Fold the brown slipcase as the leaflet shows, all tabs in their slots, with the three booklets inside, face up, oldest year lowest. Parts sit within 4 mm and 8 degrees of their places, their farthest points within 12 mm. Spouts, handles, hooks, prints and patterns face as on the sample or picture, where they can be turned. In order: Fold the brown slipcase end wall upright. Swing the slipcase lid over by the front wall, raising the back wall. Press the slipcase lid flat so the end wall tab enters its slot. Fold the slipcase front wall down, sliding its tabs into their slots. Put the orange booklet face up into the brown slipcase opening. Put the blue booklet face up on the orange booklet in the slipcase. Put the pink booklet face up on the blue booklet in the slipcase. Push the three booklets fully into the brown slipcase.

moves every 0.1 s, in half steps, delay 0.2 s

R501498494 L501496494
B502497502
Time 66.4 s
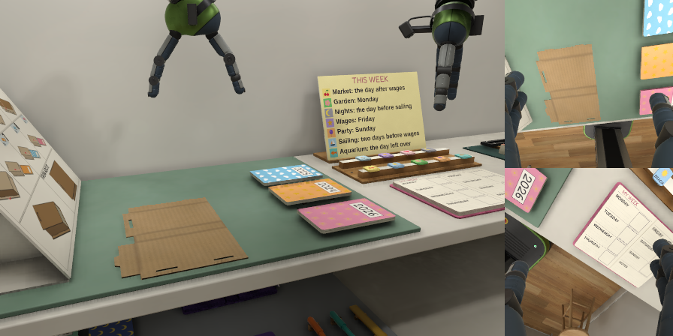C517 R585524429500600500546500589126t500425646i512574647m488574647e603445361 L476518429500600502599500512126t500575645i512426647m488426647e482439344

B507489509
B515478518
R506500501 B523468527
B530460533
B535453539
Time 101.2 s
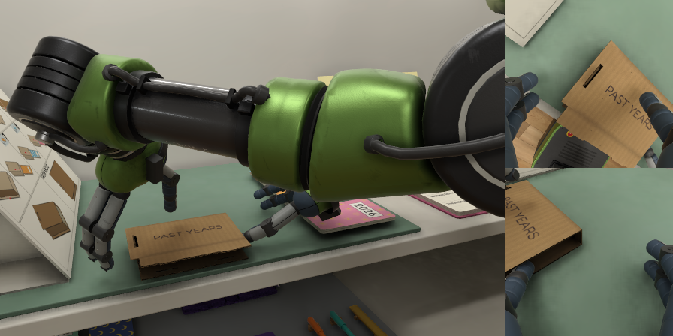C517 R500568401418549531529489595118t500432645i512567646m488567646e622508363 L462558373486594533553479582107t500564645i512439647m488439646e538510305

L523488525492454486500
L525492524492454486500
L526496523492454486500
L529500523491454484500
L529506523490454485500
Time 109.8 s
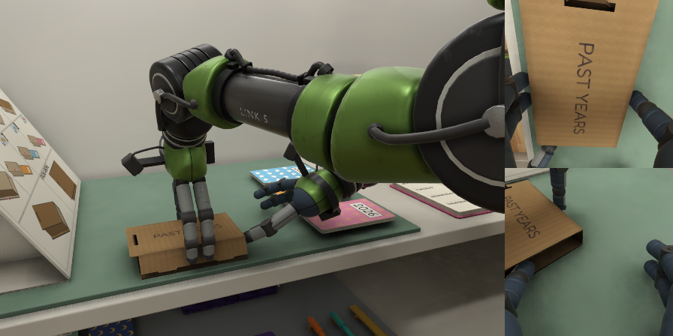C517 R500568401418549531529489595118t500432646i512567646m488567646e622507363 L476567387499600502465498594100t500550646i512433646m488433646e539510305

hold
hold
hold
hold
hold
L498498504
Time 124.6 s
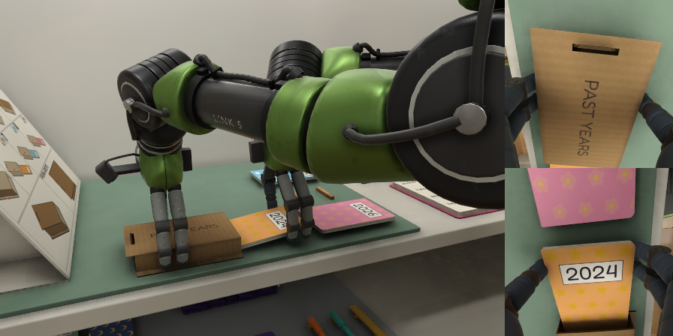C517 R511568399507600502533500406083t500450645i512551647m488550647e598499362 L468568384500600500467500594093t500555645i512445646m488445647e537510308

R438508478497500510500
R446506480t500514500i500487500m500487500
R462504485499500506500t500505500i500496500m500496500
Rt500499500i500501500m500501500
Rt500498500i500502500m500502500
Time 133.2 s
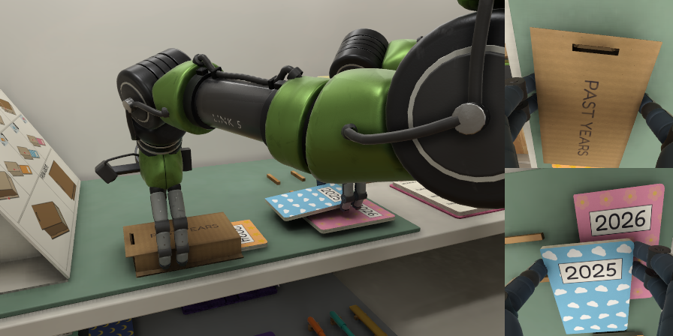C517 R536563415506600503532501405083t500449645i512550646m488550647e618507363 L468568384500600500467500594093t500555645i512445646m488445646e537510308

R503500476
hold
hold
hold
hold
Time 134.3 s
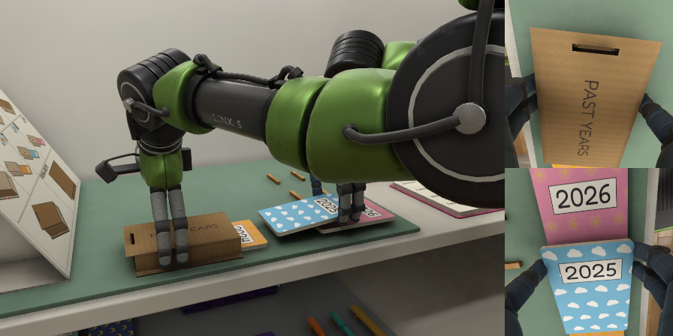C517 R532564405507600502532500405083t500449645i512550646m488550647e617507361 L468568384500600500467500594093t500555645i512445646m488445646e537510308

R450502482
R453502482500500500500
R454502484
R453502482500500503500
R450502482
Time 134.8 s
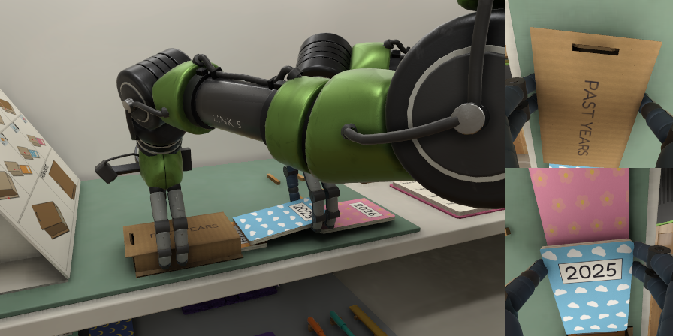C517 R522565402508600503532500405083t500449645i512550646m488550647e607503362 L468568384500600500467500594093t500555645i512445646m488445646e537510308

R447502481499500506500
R443504479497500507500
R438506475497500510500
R434506476497500510500
R431506476497500510500
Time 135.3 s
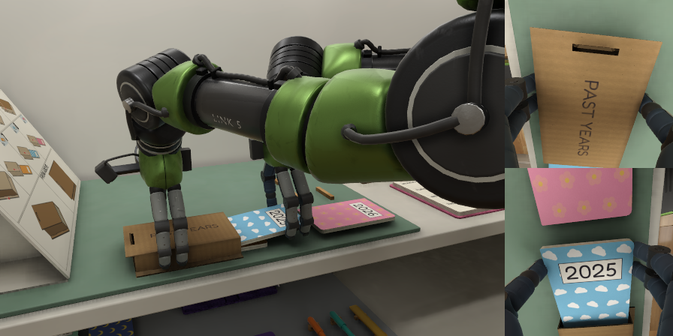C517 R511566398506600502532500405083t500449645i512550646m488550647e598499362 L468568384500600500467500594093t500555645i512445646m488445646e537510308

R437506477497500510500
R445506478t500515500i500487500m500488500
R462504485t500505500i500496500m500496500
Rt500499500i500501500m500501500
Rt500498500i500502500m500502500
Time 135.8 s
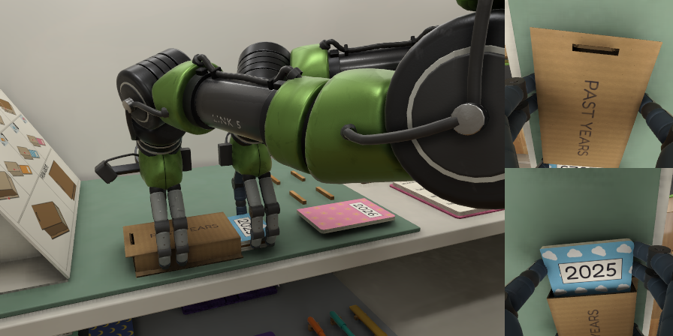C517 R499568394501600500532500405083t500449645i512550646m488550647e588493362 L468568384500600500467500594093t500555645i512445646m488445646e537510308

Rt500497500i500503500m500503500
Rt500496500i500504500m500504500
Rt500493500i500507500m500507500
Rt500495500i500505500m500505500
hold
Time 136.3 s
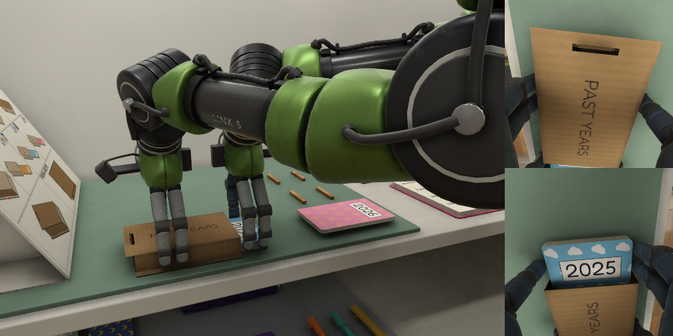C517 R496568393500600500532500405092t500445645i512554646m488554647e585491362 L468568384500600500467500594093t500555645i512445646m488445646e537510308

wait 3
R508482501
R518468504
R538456512
R560454519
R591466531
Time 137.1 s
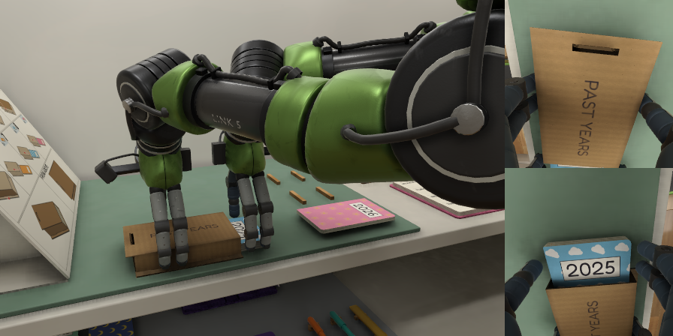C517 R497567394500600500532500405099t500441645i512558646m488558647e586492362 L468568384500600500467500594093t500555645i512445646m488445646e537510308

R616480538
R632492543500498500500
R640496548
R641498546
R641498546500498500500
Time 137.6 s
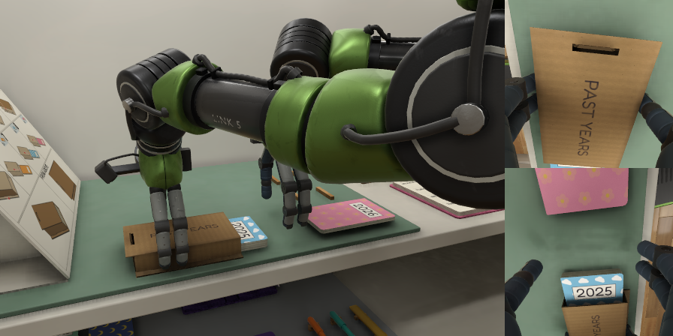C517 R513561399500600500532500405099t500441645i512558646m488558647e603502362 L468568384500600500467500594093t500555645i512445646m488445646e537510308

R637498544
R629498543500498500500
R609498535
R583500527
R552500517
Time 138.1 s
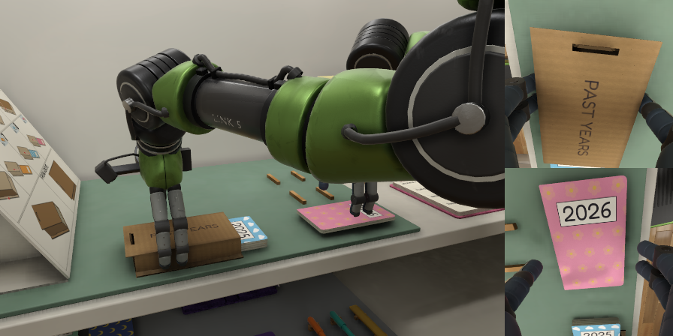C517 R539561408500600500534500406099t500441645i512558646m488558647e625508359 L468568384500600500467500594093t500555645i512445646m488445646e537510308

hold
hold
R504498499
hold
hold
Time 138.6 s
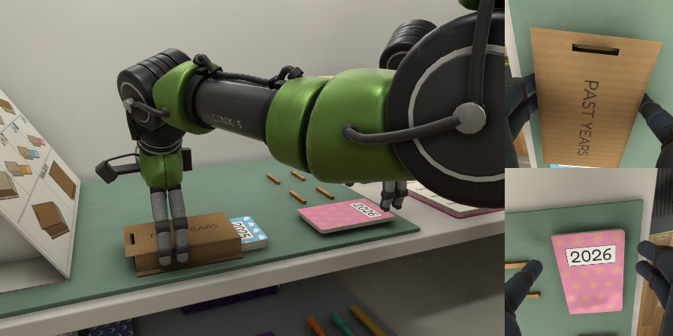C517 R550561412500600500534500406099t500441645i512558646m488558647e633509356 L468568384500600500467500594093t500555645i512445646m488445646e537510308

R502516499
R503532498
R503546498
R503550498
R503538498
hold
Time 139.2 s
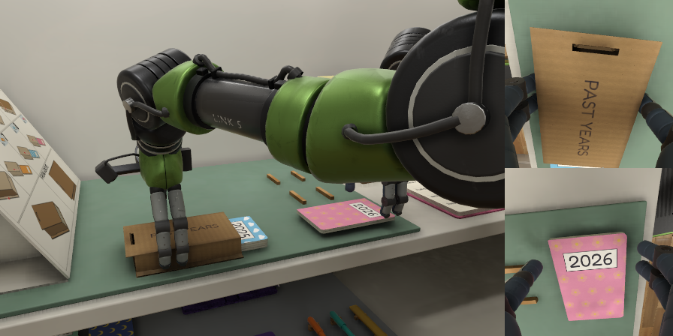C517 R550564412500600500534500406099t500441645i512558646m488558647e633509356 L468568384500600500467500594093t500555645i512445646m488445646e537510308

hold
Rt500505500i500495500m500496500
Rt500513500i500487500m500488500
Rm500488500
Rt500502500i500498500m500499500
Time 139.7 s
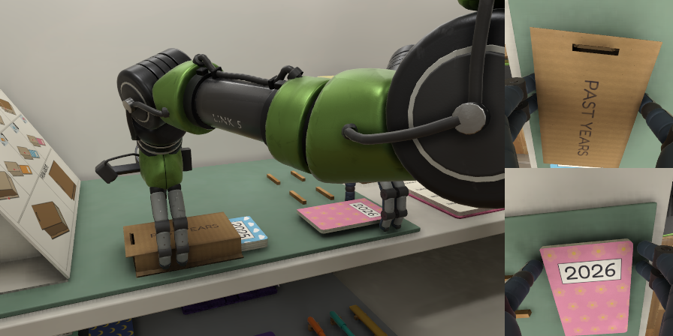C517 R550569412500600500534500406098t500442645i512557646m488557647e633509356 L468568384500600500467500594093t500555645i512445646m488445646e537510308

Rt500507501i500495501m500497501
Rt500514500i500490500m500491500
Rt500520499i500485500m500486500
Rt500518499i500485500m500486500
Rt500519499i500482500m500484500
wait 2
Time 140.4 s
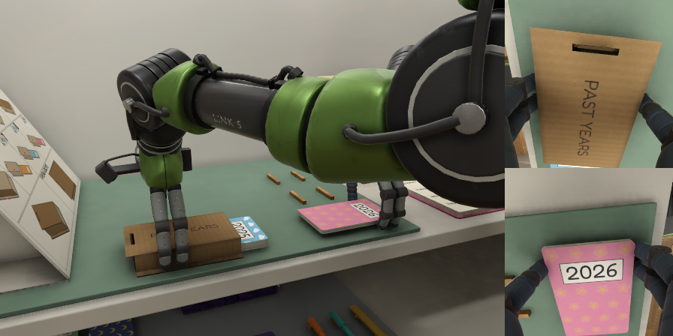C517 R550569412500600500534500406083t500450645i512551647m488551647e633509356 L468568384500600500467500594093t500555645i512445646m488445646e537510308

R502488499
R499476498
R485468493
R469468488502502499500
R447476481
R435486475500504497500
R437494477
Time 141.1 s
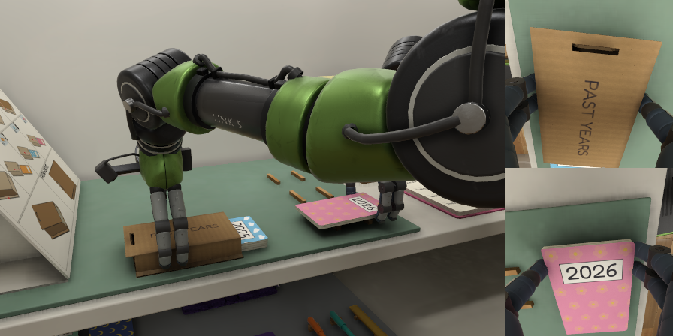C517 R549566411500600500534500406083t500450645i512551647m488551647e632509357 L468568384500600500467500594093t500555645i512445646m488445646e537510308

R448496478
R468496486
R484498492
hold
hold
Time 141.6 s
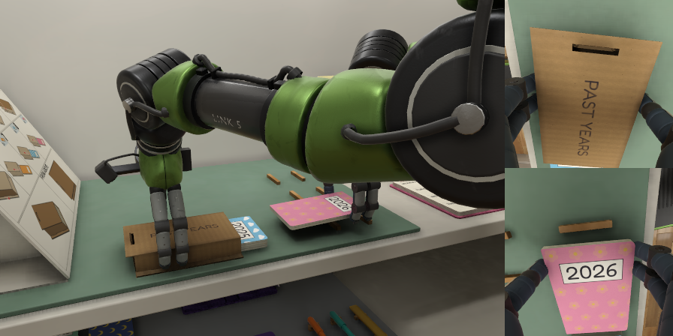C517 R538564407501600500532500405083t500450645i512551647m488551647e623508359 L468568384500600500467500594093t500555645i512445646m488445646e537510308

hold
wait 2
R487500495
R470502489
R454502484
R447502481
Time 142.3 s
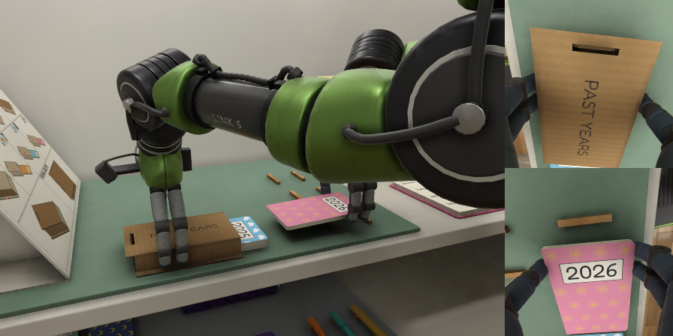C517 R537564407501600500532500405083t500450645i512551647m488551647e622508360 L468568384500600500467500594093t500555645i512445646m488445646e537510308

R449504480
R453504482
R458504483
R460502485
R460502485
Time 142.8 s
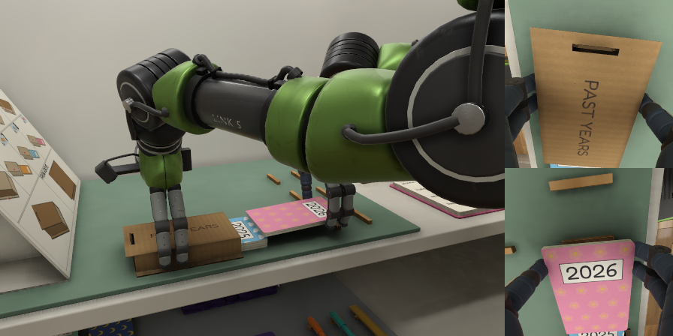C517 R528565404502600500532500405083t500450645i512551647m488551647e614506361 L468568384500600500467500594093t500555645i512445646m488445646e537510308

R460500485
R460500485
R460500485
R456500483500500503500
R450500482
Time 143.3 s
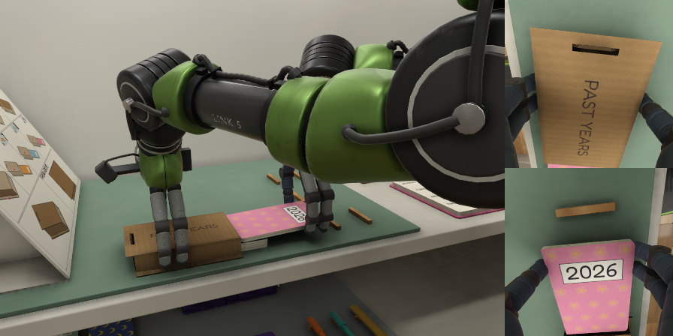C517 R519566401502600500532500405083t500450645i512551647m488551647e607503362 L468568384500600500467500594093t500555645i512445646m488445646e537510308

R443500479
R439500477500500503500
R437500477
R437500477498500504500
R440500479
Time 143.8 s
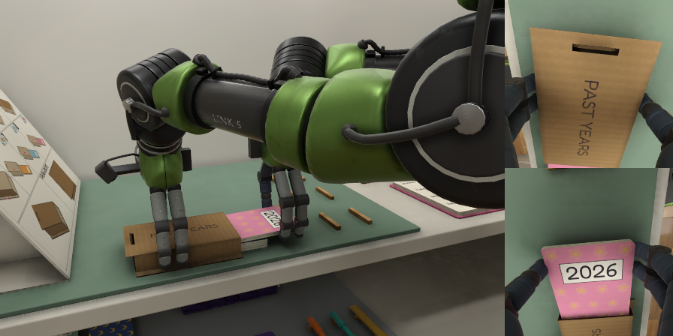C517 R509566398501600500532500405083t500450645i512551647m488551647e598499362 L468568384500600500467500594093t500555645i512445646m488445646e537510308

R447500481t500514500i500487500m500488500
R465500486500500503500t500505500i500496500m500496500
Rt500499500i500501500m500501500
R495498496t500498500i500502500m500502500
Rt500497500i500503500m500503500
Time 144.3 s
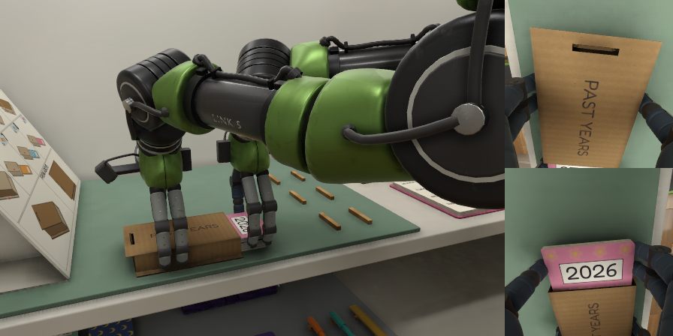C517 R498567394499600499532499405083t500450645i512551647m488551647e587493362 L468568384500600500467500594093t500555645i512445646m488445646e537510308

Rt500496500i500504500m500504500
Rt500492500i500506500m500507500
Rt500494500i500504500m500504500
hold
hold
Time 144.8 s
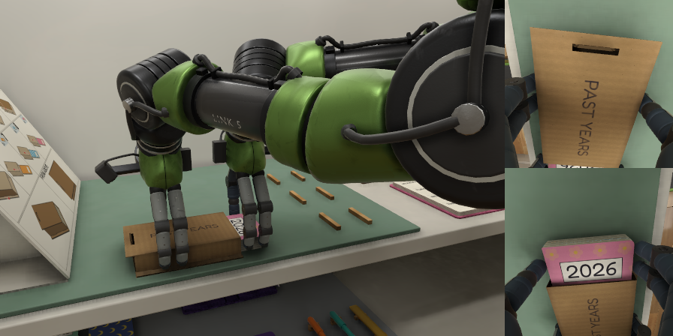C517 R496567394499600499532500405094t500444645i512556647m488556647e586493362 L468568384500600500467500594093t500555645i512445646m488445646e537510308

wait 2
R515498504496504508500
R529498506493510517500
R543496506487514527500
R550496501484518533500
R548496488481520536500
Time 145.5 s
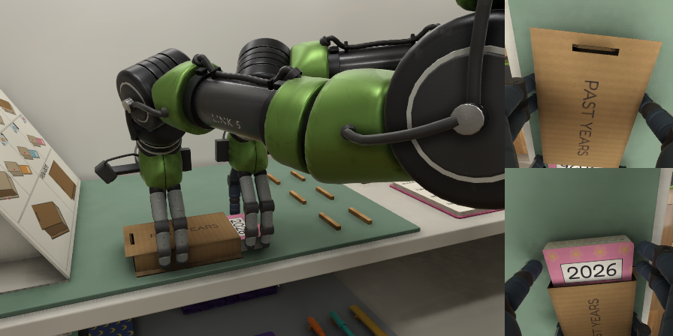C517 R498567394496600498531499405100t500441645i512558647m488558647e589494363 L468568384500600500467500594093t500555645i512445646m488445646e537510308

R545498473482522537500
R536500457481522538500
R530502449481522538500
R519502444481520536500
R508502445483516532500
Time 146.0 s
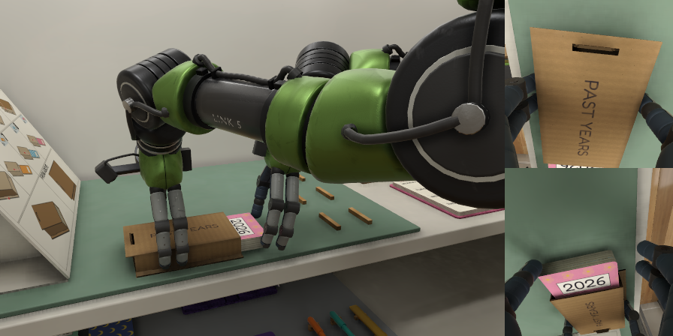C517 R505567391472595489519494402100t500441645i512558647m488558647e608504360 L468568384500600500467500594093t500555645i512445646m488445646e537510308

R492500454489512523500
R478500466
R468498476
R463498482
R462498485
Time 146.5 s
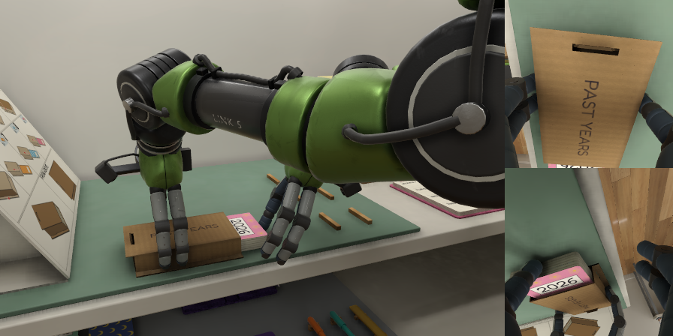C517 R506567382454587484510488401100t500441645i512558647m488558647e618507357 L468568384500600500467500594093t500555645i512445646m488445646e537510308

R463500487
R469498488
R475498489
R479498491t500501500
R483498493
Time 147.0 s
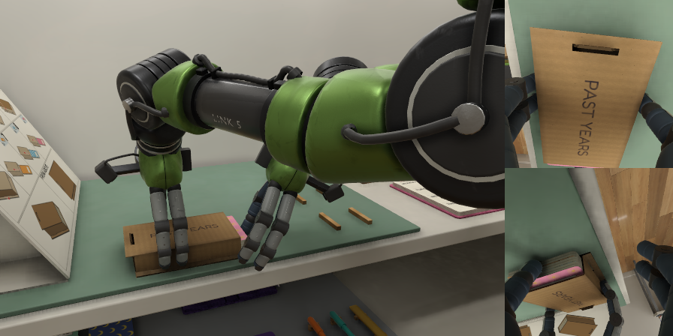C517 R499567379453587484509487401100t500440645i512558647m488558647e611505357 L468568384500600500467500594093t500555645i512445646m488445646e537510308

R487498495
hold
hold
Rt500500501
hold
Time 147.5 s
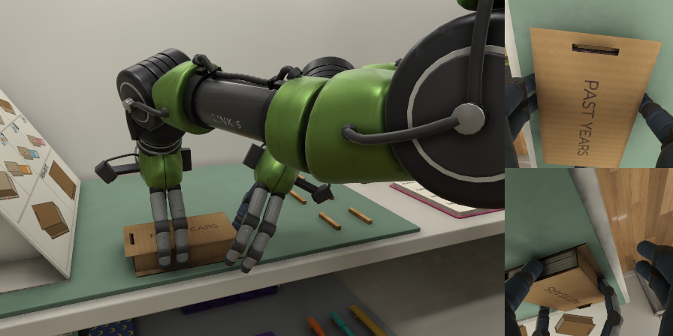C517 R495567378453587484510487401099t500441645i512558647m488558647e608504357 L468568384500600500467500594093t500555645i512445646m488445646e537510308

hold
R511496502 Lt500490501i500507501m500508501
R523494505 Lt500497500i500502500m500503500
R536486509 Lt500501500i500499500m500499500
R544478510t500500499 L503496500t500502500i500498500m500498500
R550460508 L504482499t500503500i500497500m500497500
R555446505 L503464498501500502500t500504500i500496500m500496500
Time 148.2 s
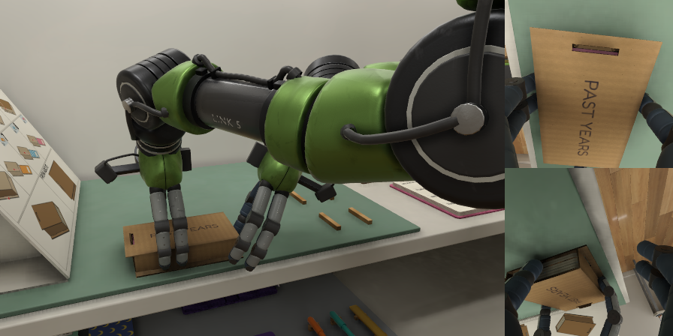C517 R497566378453587484510487401100t500441646i512558647m488558647e610505357 L468568384500600500467501594095t500556645i512444646m488444646e537510308

R557434501 L503440493507500503500t500504500i500496500m500496500
R559428500 L502422486512500503500
R558428498 L501406477523500508500
R555432498 L502400469533500511500
R546442499 L502410469534500513500
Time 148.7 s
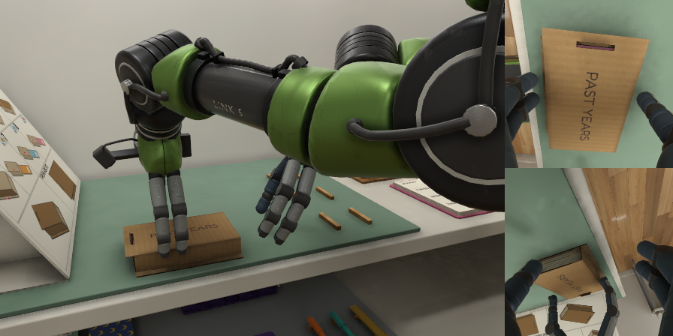C517 R506557380452587484510487401099t500441645i512558647m488558647e620508356 L468561383499600502467498594104t500561645i512440646m488440646e538510306

R536456499 L503428473530500511500
R523472498 L503452483
hold
hold
R503498500
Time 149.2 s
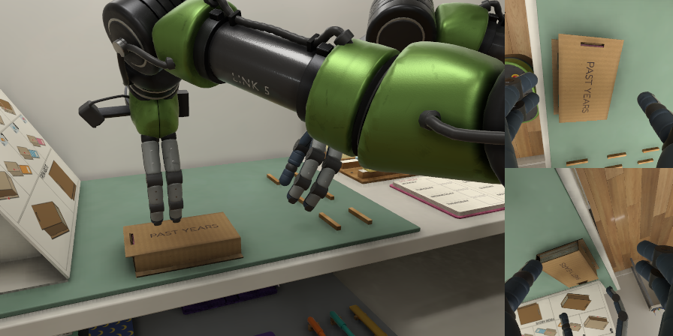C517 R515546379452587484510487401099t500441645i512558647m488558647e627509355 L468546379493597521468478592105t500562645i512439646m488439646e546510300

hold
hold
hold
hold
L503498498
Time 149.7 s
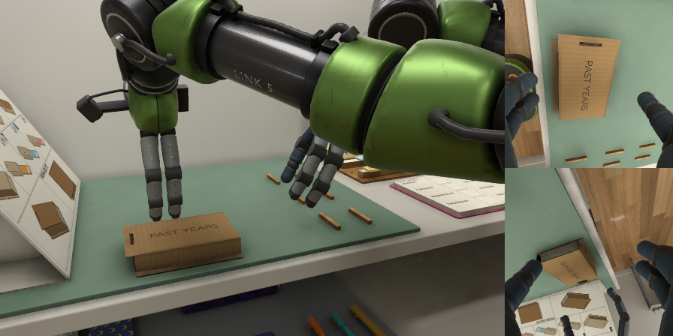C517 R515546379453587484510487401099t500441645i512558647m488558647e627509355 L468545379492597522468476592105t500562645i512439646m488439646e547510299

hold
hold
hold
hold
hold
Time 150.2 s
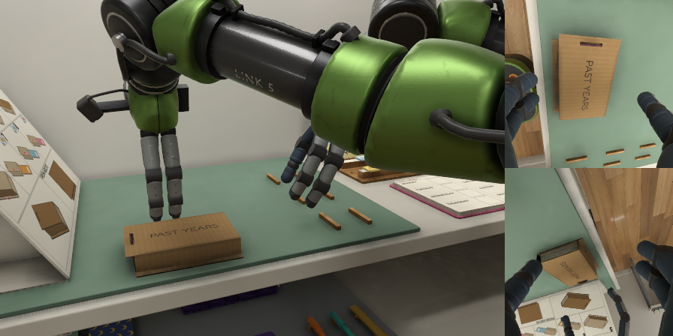C517 R515546379453587484510487401099t500441645i512558647m488558647e627509355 L468545378492597522468476592105t500562645i512439646m488439646e547510299

done
